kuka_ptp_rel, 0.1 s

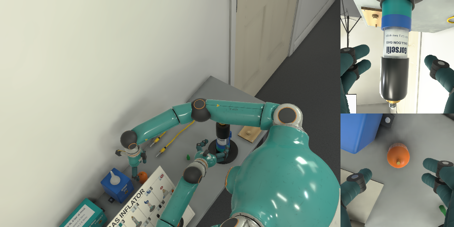R joints 107 15 -80 46 -87 83 -55, 583 50 101, 0 0 -100, 31 -95 0, 70, tips 0 -44 146, 12 43 147, -12 43 147. L joints 66 34 -64 122 -126 36 94, 323 -169 143, 1 -91 -41, 100 1 0, 75, tips 0 47 146, 12 -45 146, -12 -45 147. Torso joints 438. Base. Camera -88 671 1637, 36 -49 -80, -88 -47 -11

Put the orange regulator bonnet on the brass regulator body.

R: PTP_REL {A1 -0.95, A2 -0.77, A3 -0.36, A4 -1.04, A5 -0.46, A6 -0.96, A7 -0.47}
R: GRIP(60.5)
L: PTP_REL {A1 -0.09, A2 -2.10, A3 -0.34, A4 -1.88, A5 -0.86, A6 0.12, A7 -0.23}
L: GRIP(65.6)
